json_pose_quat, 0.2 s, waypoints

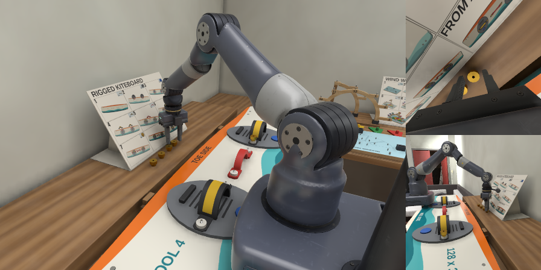R 572 -313 30, 0 0 -100, -51 -86 0, 43. Base. Camera 83 482 477, 37 -83 -42, -91 -42 3
{"arm": {"position": [0.572, -0.313, 0.030], "rotation": [0.000, 0.964, -0.265, 0.000], "gripper": 0.043}, "base": [0.000, 0.000, 0.000]}

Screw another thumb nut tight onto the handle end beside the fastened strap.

{"arm": {"position": [0.571, -0.313, 0.019]}}
